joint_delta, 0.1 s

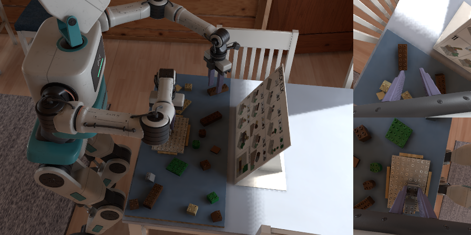R joints 89 11 -101 101 -93 79 7, 377 15 63, 0 0 -100, -99 12 0, 30. L joints 90 32 -98 68 -87 82 -109, 578 231 85, 0 0 -100, 58 -82 0, 45. Torso joints 302. Base. Camera 438 -1028 1224, -1 68 -73, 100 3 1

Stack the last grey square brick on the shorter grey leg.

R497499497499496497500470 B500500500
